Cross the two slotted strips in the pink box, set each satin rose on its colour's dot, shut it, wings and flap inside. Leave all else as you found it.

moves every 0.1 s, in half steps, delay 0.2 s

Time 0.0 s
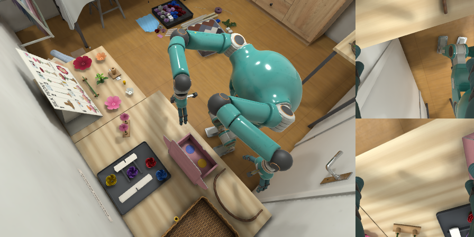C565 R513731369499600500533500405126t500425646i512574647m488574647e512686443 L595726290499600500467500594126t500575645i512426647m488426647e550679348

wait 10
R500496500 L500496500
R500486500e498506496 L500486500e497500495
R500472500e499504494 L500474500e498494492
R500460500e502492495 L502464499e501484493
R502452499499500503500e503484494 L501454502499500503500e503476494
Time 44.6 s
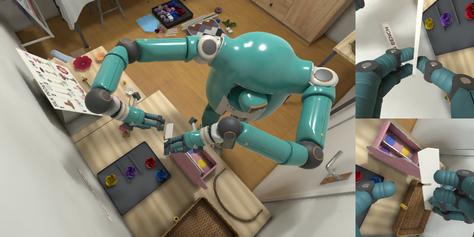C565 R484676323563577497574438473042t500470629i512529631m488529631e458655395 L502679305424565491565576496000t500509645i512494646m488493646e616662292

R484592481521554523500 L576546529476524467500
R495602469521554523500 L568572528474528464500
R501608463522554525500 L556592525477530465500
R505610461522554525500 L543602518478530466500
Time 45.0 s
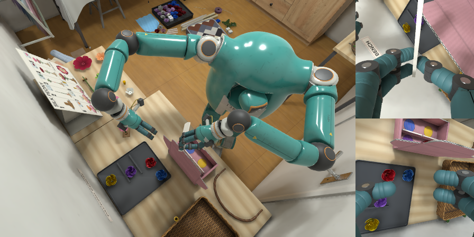C565 R479696320546588487564457436042t500470629i512529631m488529631e457656401 L518689311439579490577556471000t500509645i512494646m488493646e622659290

R508610462520554526500e501524463 L533608512481532467500
R508610467520554526500 L524614508485534467500
R506610472522554525500 L515616503487536466500e472526512
R504604478519554524500 L507612496488536468500e464524517
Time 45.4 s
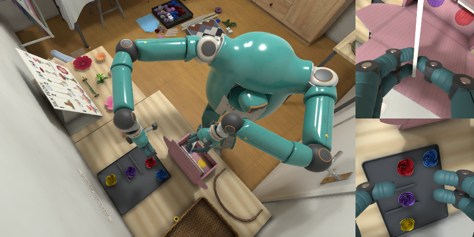C565 R479720312523597488537480409042t500470629i512529631m488529631e458662393 L526714313458590490578530446000t500509645i512494646m488493646e620665290

R502598483519550524500 L499606494487534471500t500487494i500512495m500512495
R503580489517542520500 L496590493490528476500
R501552493510528515500 L496560493494520483500
R499530498505516509500 L498536496497512490500
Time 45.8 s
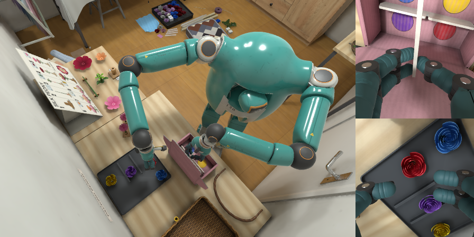C565 R480742308504600498503498400042t500470629i512529631m488529631e461671381 L527737312476597490566508425000t500509645i512494646m488493646e612671294

L500514500498506496500
R500502500500502500500 L500502500
hold
hold
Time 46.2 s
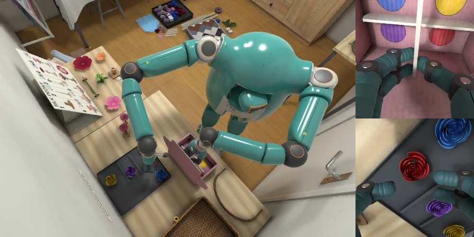C565 R479746307500600500496500400042t500470629i512529631m488529631e462673379 L527741312480597489562504421000t500509645i512494647m488493646e610673296

Rt500498502i500502502m500502502
Rt500490509i500512509m500511510
Rt500478516i500528516m500528516
Rt500464514i500534514m500534514
Rt500469508i500529507m500530507
Rt500478502
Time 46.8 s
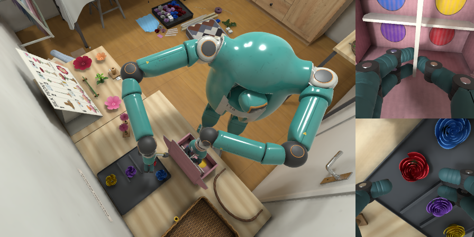C565 R479746307500600500496500400074t500456642i512547644m488547644e462673379 L526741312480597489562504421000t500509645i512494647m488493646e610673296

Rt500488499i500511499m500511499
hold
hold
Rt500509500i500490500m500490500 L495502496
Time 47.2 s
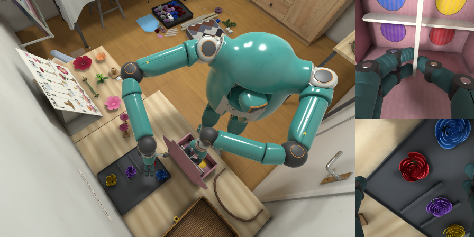C565 R479746307500600500496500400126t500426646i512572647m488572647e462673379 L526741312480597489562504421000t500509645i512494646m488493646e610673296

Rt500512500i500487500m500487500 L491508491
Rt500511500i500488500m500488500 L487514489
Rt500508499i500489499m500489499 L487520489498502501500
Rt500507500i500489500m500488500 L490524489
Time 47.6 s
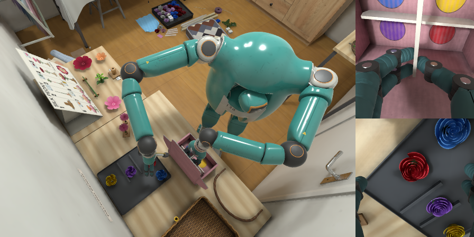C565 R479745307500600500496500400111t500435646i512563647m488563647e462673379 L525742310480597489562504421000t500509645i512494647m488493646e608674297

Rt500506500i500488500m500488500 L494528492
Rt500506499i500488500m500487500 L498528496
Rt500507499i500488500m500488500 L500526500
Rt500508500i500495500m500495500 L500520500
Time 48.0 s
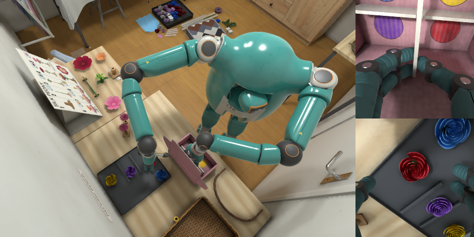C565 R479746307500600500496500400091t500443646i512551647m488550647e462673379 L523748308479597489561504421000t500509645i512494647m488493646e607677298

Rt500509500i500495500m500495500 L500516500
Rt500509500i500497500 L500514500
Rt500501500i500499500m500499500 L500514500
Rt500501500i500496500m500496500 L500514500
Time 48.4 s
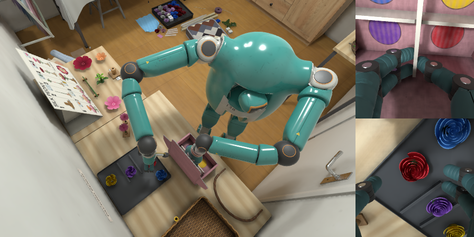C565 R479745307500600500496500400073t500452646i512542647m488542646e462673379 L523752308479597489561504421000t500509645i512494647m488493646e607680298

Rt500501500i500499500m500499500 L500516500
Rm500499500 L500518500
Rt500506500i500497500m500497500 L500518500
Rt500501500i500499500m500501500 L500514500i500513494
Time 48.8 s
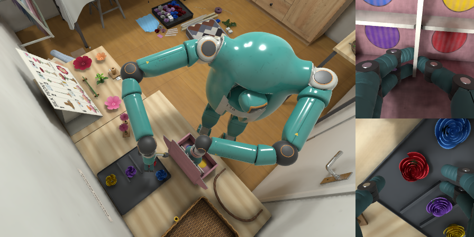C565 R479746307500600500496500400068t500454645i512540647m488539646e462673379 L523755308479597489561504421000t500509645i512494647m488493646e607682299

Rt500504500i500497500m500498500 L500512500
Rt500501500i500502500m500502500 L500510500
L500508500
Ri500502500
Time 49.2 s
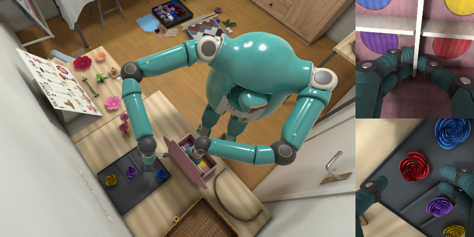C565 R479746307500600500496500400063t500458646i512538647m488539646e462673379 L523759308479597489561504421000t500509645i512494646m488493646e607683300

R500500500
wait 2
R496512502500492500500 Lt500493497i500506497m500506497
R495528503500484500500 Lt500499500i500501500m500501500
R494544505500478500500t500503500i500498500m500498500 Lt500502500i500499500m500498500
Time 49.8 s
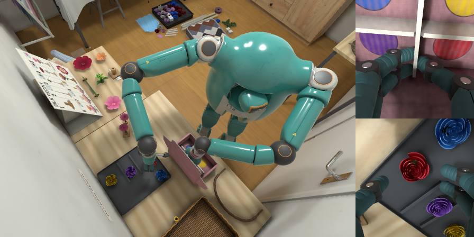C565 R479746307500600500497500400064t500458646i512540647m488540646e462674379 L523759308479597488561504421000t500509645i512494646m488493646e607684300

R493554504500478500500t500502500i500499500 Lt500503500i500497500m500497500
R495550503500486500500t500503500i500498500 Lt500504500i500496500m500496500
R498536501500494500500t500501500i500499500 Lt500507500i500491500m500492500
R498522501 L500496500t500505500
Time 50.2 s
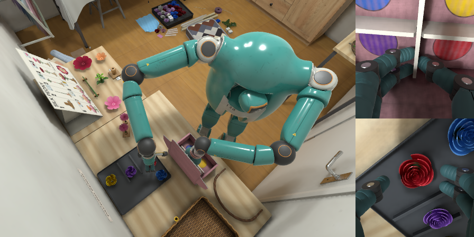C565 R478756308500600500512500401061t500460646i512539647m488539646e462679378 L523759308479597489561504421003t500512646i512492647m488491646e607684300

R500512500 L501492502
R500506500 L501480502e502480495
L503466501t500503500i500496500m500496500
L506450503t500505500i500495500m500495500
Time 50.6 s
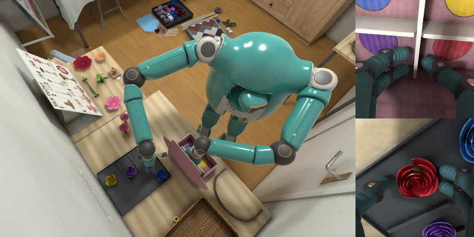C565 R478760308500600500513500401060t500461646i512538647m488538647e463680378 L523758309479597489561504421016t500517646i512484647m488484647e607682299

L512442510t500504500
L512448510
L509464509
L505482504
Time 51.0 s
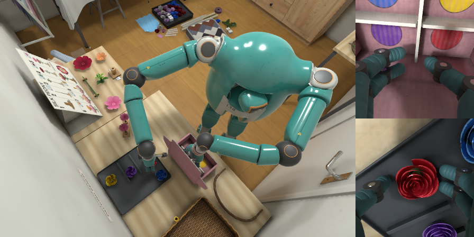C565 R478760308500600500513500401060t500461646i512538647m488538647e463680378 L525747310479597488561504421025t500522646i512480647m488480647e609675297

L503494501
hold
Rt500504500i500496500m500496500
Rt500507500i500493500m500493500
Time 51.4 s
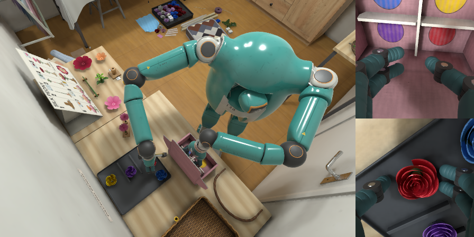C565 R478760309500600500513500401060t500461646i512538647m488538647e463680378 L526743311479597488561504421026t500522646i512479647m488479647e610674296

Rt500503500i500498500m500498500
Rt500503500i500497500m500497500
Rt500505500i500495500m500495500
Rm500495500
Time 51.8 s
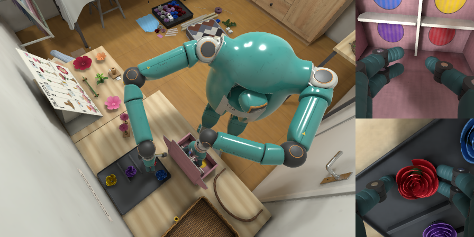C565 R478760309500600500513500401051t500466646i512534647m488534647e463680378 L526743311479597488561504421026t500522646i512479647m488479647e610674296

Rt500501500i500499500m500495500
Rt500502500i500498500m500499500
Rt500504499i500498499
R500494500i500497499
R500488500m500498499
R500478500
